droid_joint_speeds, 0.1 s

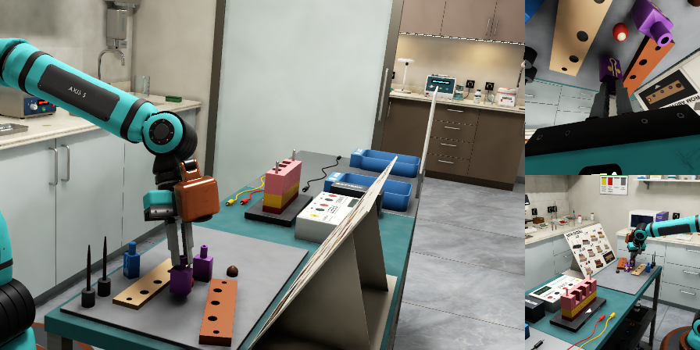R joints -6 -14 119 -24 56 53, 585 -16 85, 39 -29 -88, 60 80 0, 12. Camera 1084 -755 480, -42 87 -25, 88 46 10

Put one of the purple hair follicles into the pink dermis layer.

[0.00, -0.10, -0.29, 0.27, 0.19, -0.70, 1.00]
